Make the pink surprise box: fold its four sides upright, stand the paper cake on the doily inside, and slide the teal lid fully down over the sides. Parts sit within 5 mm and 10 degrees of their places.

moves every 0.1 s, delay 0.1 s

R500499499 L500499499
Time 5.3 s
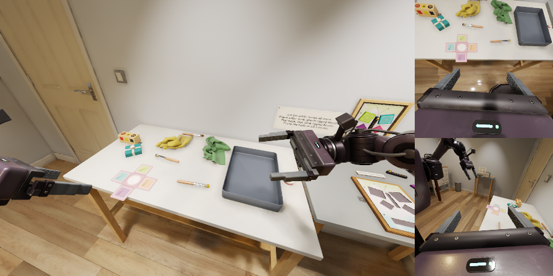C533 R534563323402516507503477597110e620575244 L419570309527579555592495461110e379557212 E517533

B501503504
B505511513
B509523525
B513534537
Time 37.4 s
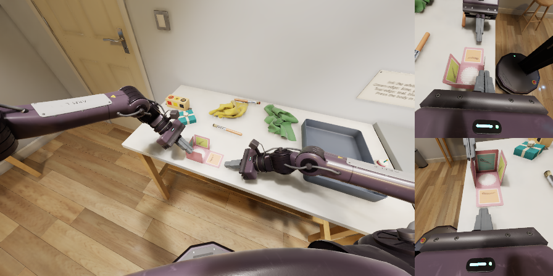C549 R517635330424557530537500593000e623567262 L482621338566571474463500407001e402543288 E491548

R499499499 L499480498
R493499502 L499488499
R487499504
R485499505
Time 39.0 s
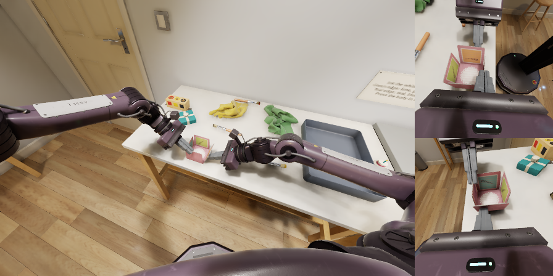C549 R499630338424558530537500593000e613582276 L482623338566571474463500407001e402544288 E491548

R479503507
R483504506
R486507504
R490508503
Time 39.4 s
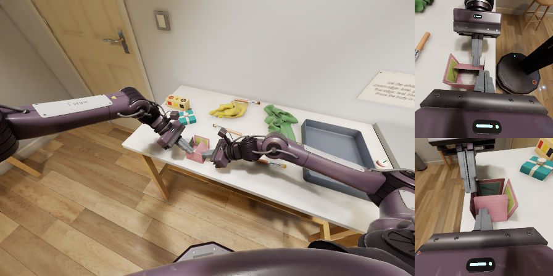C549 R490632341424558530537500593000e607587281 L482623338566571474463500407001e402544288 E491548

R493508501
R497505500
hold
hold
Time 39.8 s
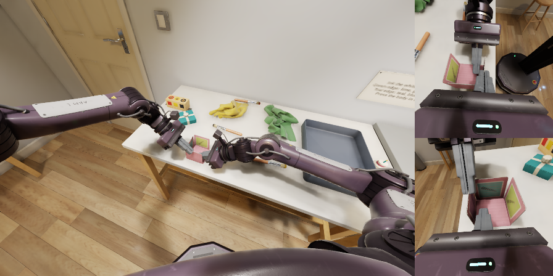C549 R488635342424557530537500593000e605589281 L482623338566571474463500407001e402544288 E491548

hold
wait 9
R510492495
R521484491
R526479489
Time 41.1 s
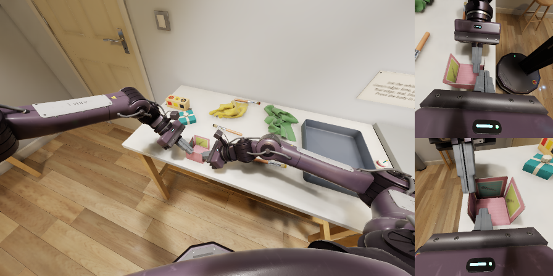C549 R491633340424558530537500593000e610585278 L482623338566571474463500407001e402544288 E491548

R527477489500500500540
R528472491500502500540
R530470493499503499540 L499499499500500500519
R537476495498503499540
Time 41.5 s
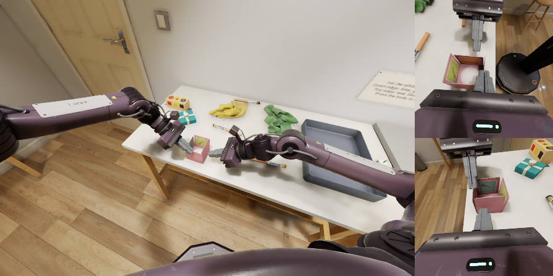C549 R504622336425558532539500592007e619573270 L482623338566571474463500407001e402544288 E491548

R543484497498503499528
R544493499497506497500
R542498499495510496500
R546500499495511496500
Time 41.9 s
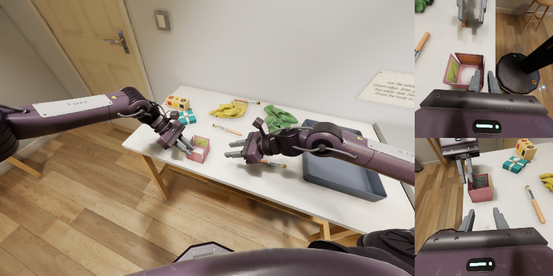C549 R522616336430562535546503589042e625556258 L482623338566571474463500407020e402544288 E491548

R550500498495509496500 L498498499
R553500498496509496500 L493493501
R553500498496509496500e498472475 L487487504
R553500498495509496500 L484485507
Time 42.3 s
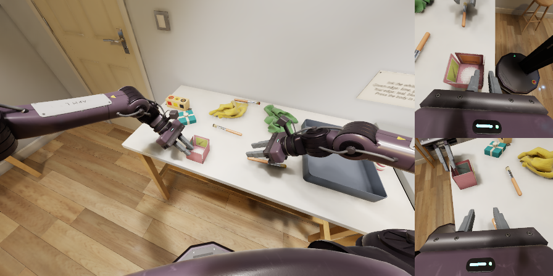C549 R542616335438568540558506581042e626542249 L481622338566571474463500407020e402543288 E491548

R552500499496508496500 L484488510500500499540
R553500498496508496500 L487495514499500496540
R553501497496509497500 L490501516497500493540
R553500498496509497500 L492506517497500492540
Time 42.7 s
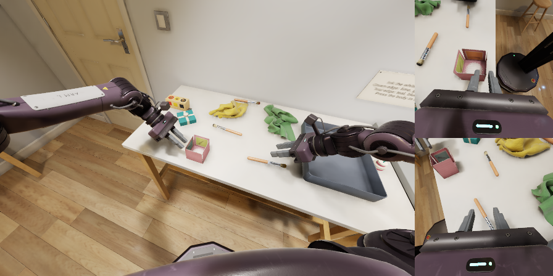C549 R566616335447574542568507573042e624532239 L475617344568569473463501407020e402541288 E491548

R553500498495509496500 L493507517498500493540
R553500498495509496500 L494507515497500494540
R553499498496509496500 L496504512498500495540
R553500497496508496500 L498502506499500497528
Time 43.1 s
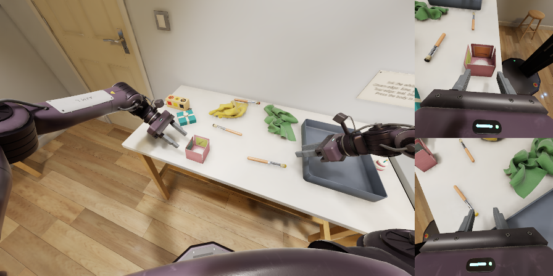C549 R593617334458580544579509560042e621524234 L471620352575559470463500407075e410548293 E491548

R552500496496508496500e500499502
R552499497496509496500e501501504
R553499497496509496500e501501507
R553499497495509496500
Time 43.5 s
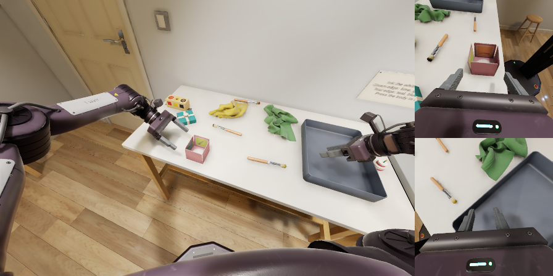C549 R616617333468584543587508549042e620524234 L471621353576558469463500407096e411549294 E491548

R553500497495509496500
R553500497496509496500
R552499497496509496500
R552499497496509496500
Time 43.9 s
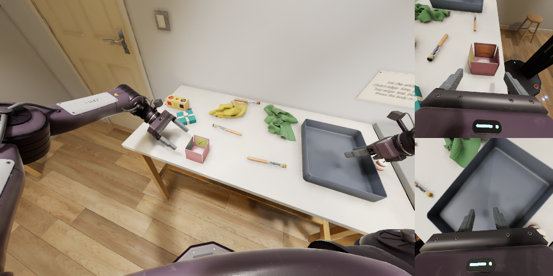C549 R637617332477588541592506538042e620524238 L471621353576558469463500407096e411549293 E491548

R550499497496509496500
R541500497496509496500
R533501497496508496500
R531505497497506497500
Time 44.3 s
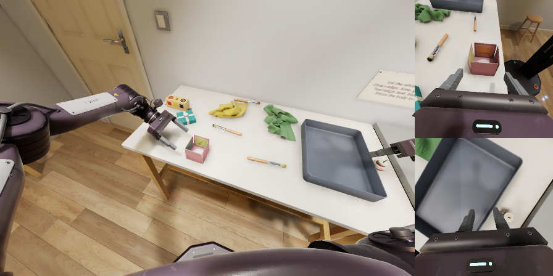C549 R660618330489592537597503523042e621527247 L471621353576558469463500407096e410549293 E491548

R531509498498504498500
R525512498499503498500
R517512498499503498500
R508506498
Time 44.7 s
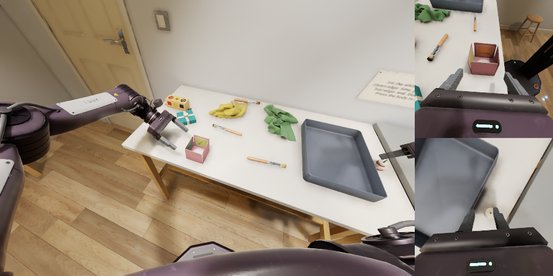C549 R672622330493594534598501518042e622531253 L471621353576558469463500407096e410549293 E491548

R502501498
hold
hold
hold
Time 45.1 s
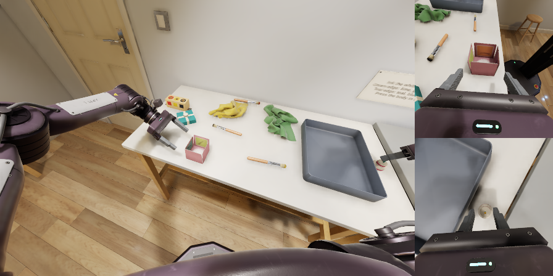C549 R675624330494594534599500516042e623533254 L471620353576558469463500407096e410549293 E491548

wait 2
R498498498
R498499498
R500504498
R501509497500500500497
R501512497
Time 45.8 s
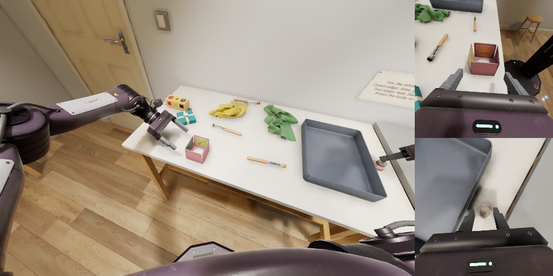C549 R675626330494594534599500516042e623535255 L471620353576558469463500407096e411549293 E491548

R500512498
R499511498500500500497
R498510498500500500497
R498505498500500500497
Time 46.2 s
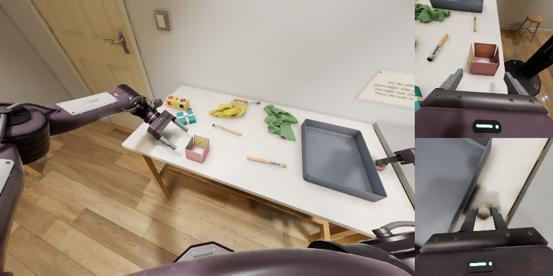C549 R675631330494594534599500516036e623537256 L471621353576558469463500407096e410549293 E491548

R498500498500500500497
R498499497500500500497
R498499497500500500497
R498499498500500499497
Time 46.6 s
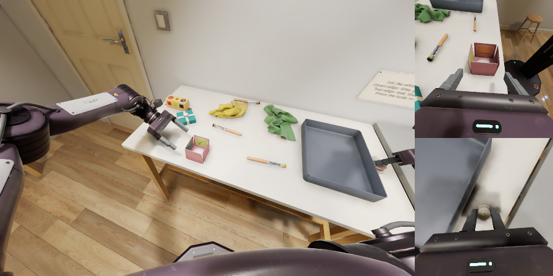C549 R675632330494594533599501516030e624538256 L471620353576558469463500407096e410549293 E491548

R499498498500500499497
hold
R499498498501500500497
hold
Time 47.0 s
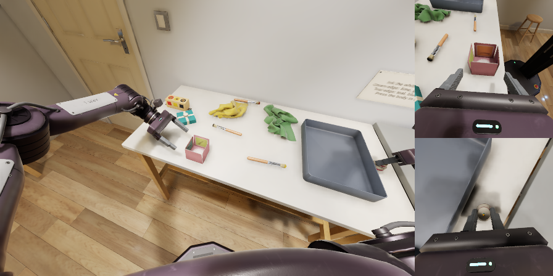C549 R675632330495594533599500516029e624538256 L471621353576558469463500407096e410549293 E491548

R498498498500500500500
hold
hold
hold
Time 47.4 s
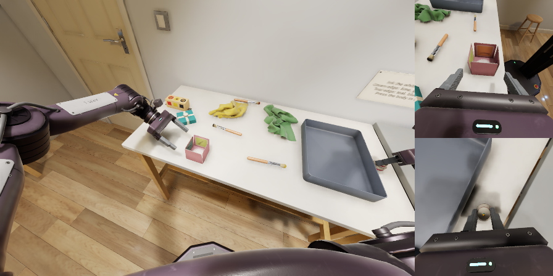C549 R675632330495594534599500516029e624538256 L471620353576558469463500407096e410549293 E491548

hold
hold
R498498498
hold
R498498497
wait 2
Re501507501
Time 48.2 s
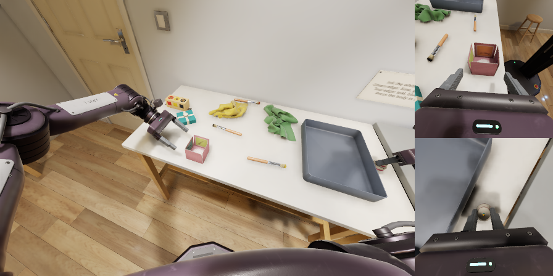C549 R675632330495594534599500516029e624538256 L471620353576558469463500407096e410549293 E491548

Re502511500
Re503513498
Re503514499
Re502514501
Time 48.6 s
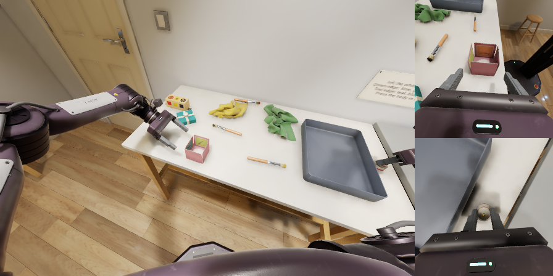C549 R675632330495594534599500516029e625543254 L471620353576558469463500407096e410549293 E491548

Re502513500
Re501513501
Re501512502
Re500510502
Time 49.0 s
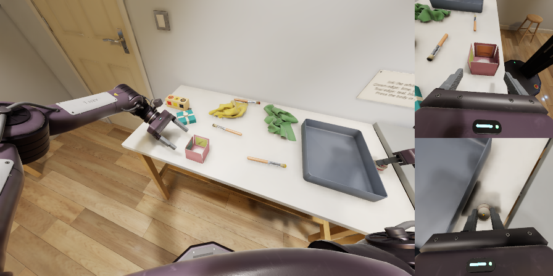C549 R675632330494594534599500516029e625547254 L471620353576558469463500407096e410549293 E491548

Re500511502 L499500498
hold
Re500508502
hold
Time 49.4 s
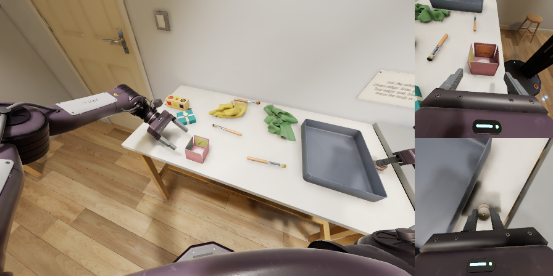C549 R675632329494594533599500516029e625550255 L471620353576558469463500407096e410549293 E491548

hold
Re500506503
hold
hold
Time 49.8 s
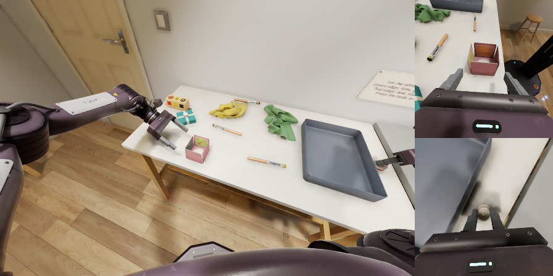C549 R675631330494594534599500516029e625551255 L471620353576558469463500407096e410549293 E491548

R497486498e500504502
R494471499e500501500
R487462498500498500500e501496495
R478459499500496500500e502493490
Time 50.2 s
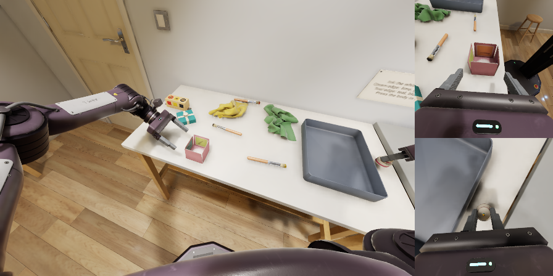C549 R673621330494594533598500517029e626550252 L471620353576558469463500407096e410549293 E491548

R467467501500495500500e502492483
R457479502500494500500e501489481
R451490502500492500500e500490483
R449496503500490500500e500495487
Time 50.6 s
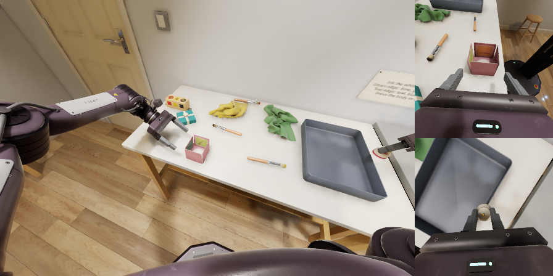C549 R658611331492594533597500525029e626546246 L471620353576557469463500407096e410549293 E491548

R447498503500490501500
R445497504501491501500
R445498503500492501500
R445497504500492500500
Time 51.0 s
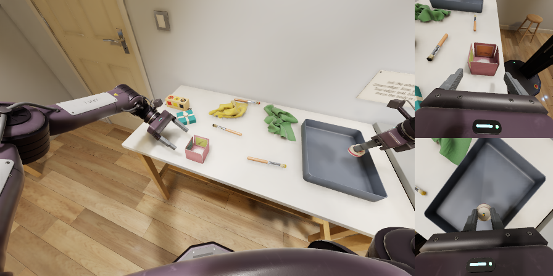C549 R632611333487594531592500540029e626544239 L471620353576558469463500407096e411549293 E491548

R445497504500491500500
R444497504500491501500
R445498504500492501500
R445498504500492500500
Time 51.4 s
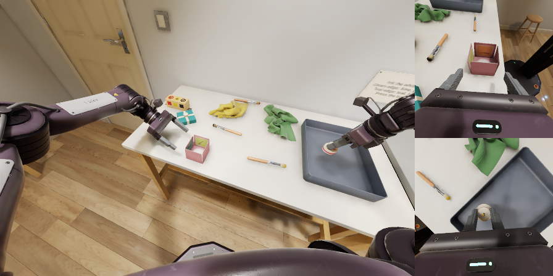C549 R608610336483594529586500551029e626545242 L471620353576558469463500407096e411549293 E491548

R445498503500491500500
R445497503500491501500
R445497503500492501500
R446498503500492500500
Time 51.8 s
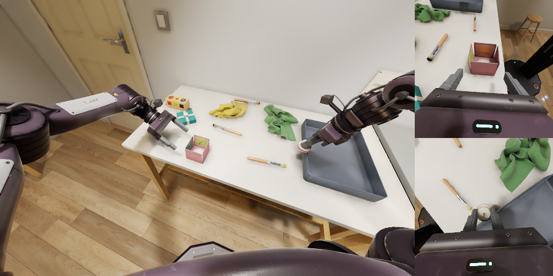C549 R584609338479594526579500562029e626550251 L471620353576558469463500407096e411549293 E491548

R446498504501492500500
R445497504500491501500
R445497503500491500500e487512543
R445498503500492500500e484502542
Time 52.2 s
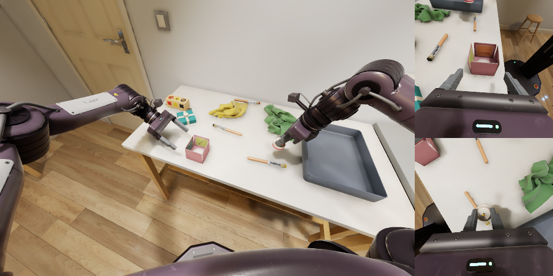C549 R563609340475594524571501570029e624556263 L471620353576558469463500407096e411549293 E491548

R445497503500492500500e481498541
R445498503500492500500e477497542
R445498503500492500500e475491540
R445497503500492501500e472485537 Le503502501
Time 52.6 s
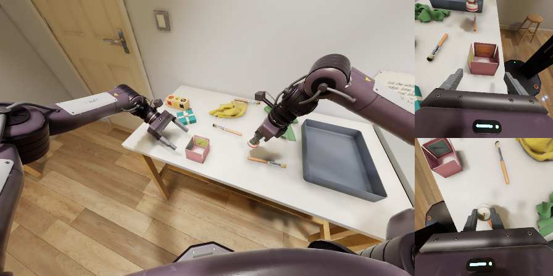C549 R536608342473594520560500580029e613554285 L471620353576558469463500407096e411549293 E491548

R446497503500492501500e470481534
R446497502501491500500e467477532
R446497503501491500500e462474530
R447498503500492501500e460478527
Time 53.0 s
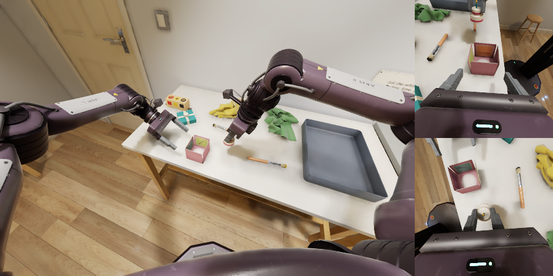C549 R513607344470594517549500587029e599544299 L471620353576558469463500407096e411549293 E491548

R457499502500492501500
R466499501500493500500
R470502501500495500500
R470506501501497501500
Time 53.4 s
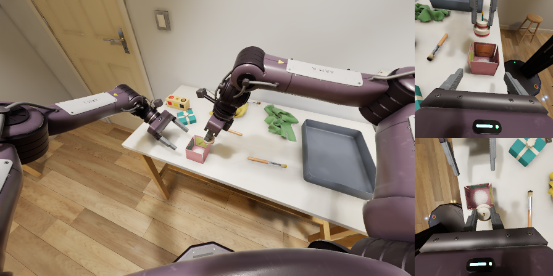C549 R496608345469594513540500591029e585541307 L471621353576558469463500407096e411549293 E491548

R474509501501497501500
R481509500500497500500
R490505500
R497501499
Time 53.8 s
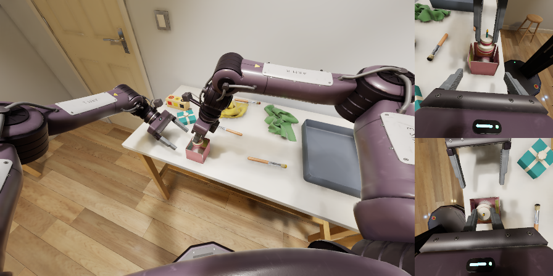C549 R487611346468594512537500593029e578542311 L471621353576557469463500407096e411549293 E491548

hold
hold
hold
hold
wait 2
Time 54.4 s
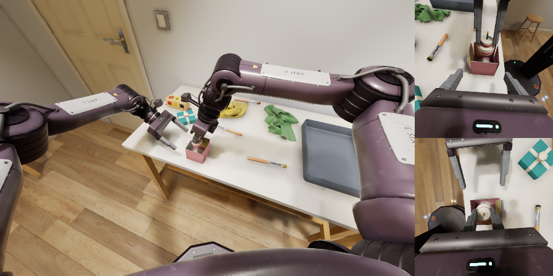C549 R487611346468594512537500593029e578542311 L471620353576557469463500407096e411549293 E491548

hold
R501499499
R502500500
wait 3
R501512499
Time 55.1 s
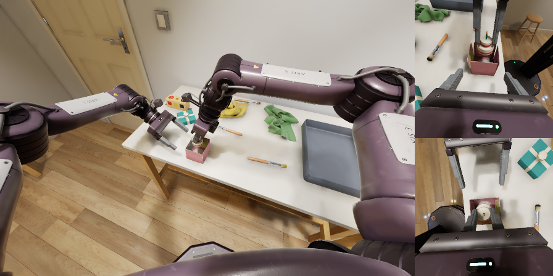C549 R488612346468594512537500593029e578542311 L471621353576557469463500407096e411549293 E491548

R501525499
R501531499
R501531499
R500526498
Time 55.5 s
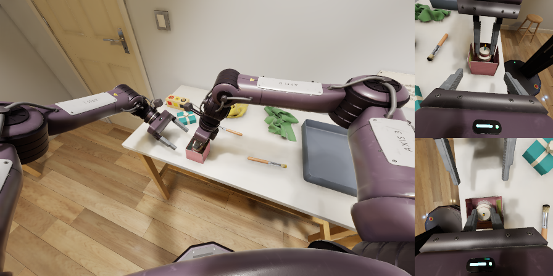C549 R488624346468594512537500593029e578548311 L471621353576557469463500407096e411549293 E491548

R500519498501501500500
R501513499
R500509499500500500509
R500505500
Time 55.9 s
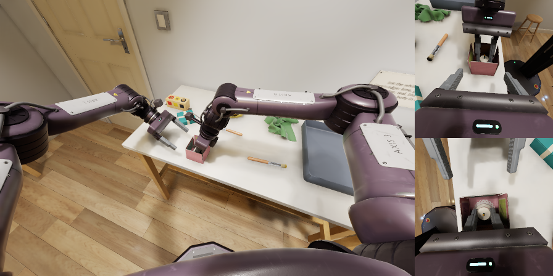C549 R488631346468594513538500593029e578552312 L471620353576557469463500407096e411549293 E491548

hold
hold
hold
hold
R501485499e498490500 L500496506500494500504
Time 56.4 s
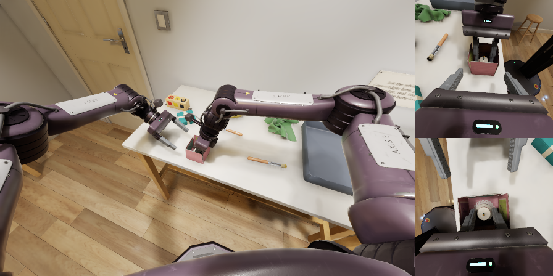C549 R488632346468594513538500593038e578552312 L471620353576557469463500407096e411549293 E491548

R501471499 L500494514500488500500
R500465498 L500494521500484500500
R501466498500500501540 L502495526500482500500
R505475497502500506540 L502497522501481500500
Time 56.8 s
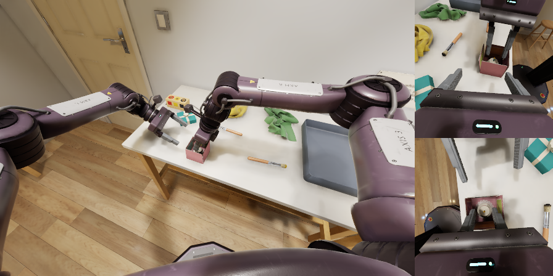C549 R488620346468594513538500593038e579546311 L472618360580557484481500402100e408551292 E491548

R511487495504500510540 L502499514501481500500
R516494493506500514540 L501498511500481500500
R518497493507500516540 L501498511500481500500e484518488
R518499492506500517535 L501499512500481500500
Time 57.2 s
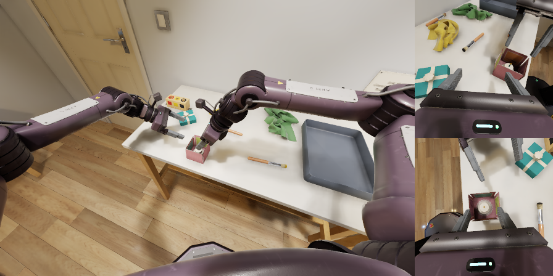C549 R494615344450584521538499593076e597550301 L472618368581558511513500401100e397558285 E491548

R517499492506500517500 L500499512501482500500
R517499493507500517500 L499499513501482500500
R516499493507500517500 L499499514500481500500
R515502493506500515500 L500499515500481499500
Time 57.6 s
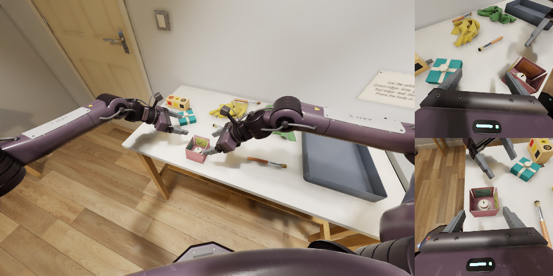C549 R501614341431566528538500592096e614557284 L472618375575558533540500409100e392563281 E491548

R513506494504500511500 L499499516501481499500
R508512497502500506500 L498500515500481500500
R502517499501500502500 L498500515500481500500
R495516501 L498499515501481500500
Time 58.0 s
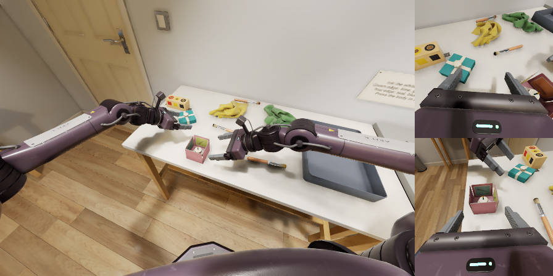C549 R505620340424558531538500592096e618559277 L472618382562557553565500424100e391567280 E491548

R491513502 L498500514500482500500
R489512502 L498499515500482500500
R489511503 L499499514500481500500
R489511503 L498500512500481500500
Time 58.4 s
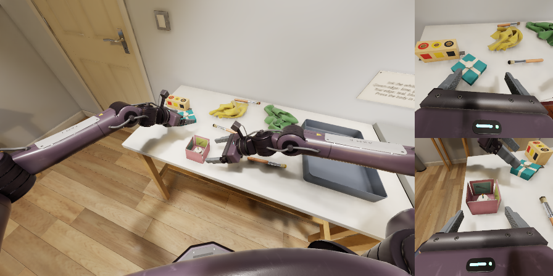C549 R502625341424558531538500592096e616561280 L471618388547558567582500443100e393569281 E491548

R489511503 L497500510501481500500
R489511503 L496499509501481500500
R490511503 L497499509500481500500
R491510503 L497499509500481500500
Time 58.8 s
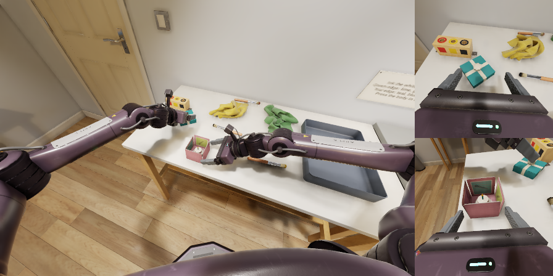C549 R496631343424558531538500593096e611565286 L470619394523557579596500472100e400571285 E491548

R492508502 L497500508500481500500
R495504501e493501508 L497502511500481501500
R498501500 L498503516500482500500
L498505518500482500500
